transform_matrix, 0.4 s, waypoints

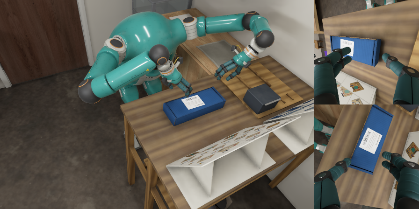R 461 -102 1019, 7 46 -88, 92 31 23, 70, tips 0 -44 146, 12 42 147, -12 43 146. L 481 148 1003, -21 -47 -86, 7 87 -49, 70, tips 0 44 146, 12 -42 147, -12 -43 147. Base. Camera 992 -602 1716, -54 40 -74, 53 84 7
right matrix: -0.379 0.923 0.067 0.461 0.830 0.308 0.464 -0.102 0.408 0.232 -0.883 1.019; gripper: 0.070; thumb: 0.000 -0.044 0.146; index: 0.012 0.042 0.147; middle: -0.012 0.043 0.146
left matrix: -0.976 0.068 -0.209 0.481 0.161 0.870 -0.467 0.148 0.150 -0.489 -0.859 1.003; gripper: 0.070; thumb: 0.000 0.044 0.146; index: 0.012 -0.042 0.147; middle: -0.012 -0.043 0.147
base: 0.000 0.000 0.000

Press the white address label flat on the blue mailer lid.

right matrix: -0.380 0.923 0.065 0.458 0.831 0.309 0.463 -0.142 0.407 0.230 -0.884 1.042; middle: -0.012 0.044 0.146
left matrix: -0.976 0.068 -0.209 0.481 0.161 0.870 -0.467 0.148 0.150 -0.489 -0.860 1.004; thumb: 0.000 0.045 0.145; index: 0.012 -0.043 0.147; middle: -0.012 -0.043 0.146
